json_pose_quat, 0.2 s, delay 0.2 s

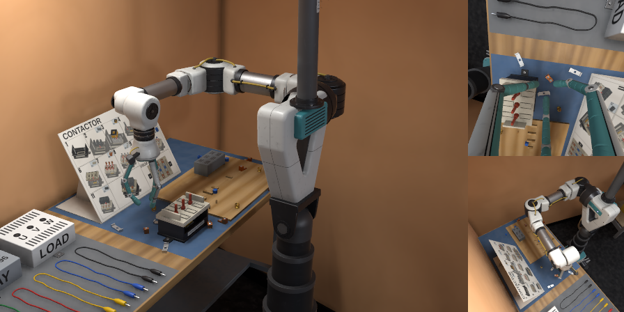R 398 180 928, -1 -1 -100, 96 -28 -1, 35, tips 0 -24 199, 22 12 199, -20 12 200. Base. Camera -805 1456 1886, 52 -74 -42, -81 -58 2
{"arm": {"position": [0.398, 0.180, 0.928], "rotation": [0.000, -0.801, -0.599, 0.005], "gripper": 0.035, "thumb": [0.000, -0.024, 0.199], "index": [0.022, 0.012, 0.199], "middle": [-0.020, 0.012, 0.200]}, "base": [0.000, 0.000, 0.000]}

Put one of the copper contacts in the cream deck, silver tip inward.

{"arm": {"position": [0.403, 0.185, 0.881], "rotation": [0.000, -0.765, -0.643, 0.000], "gripper": 0.002, "thumb": [0.000, -0.007, 0.194], "index": [0.001, 0.001, 0.193], "middle": [0.002, -0.001, 0.192]}}
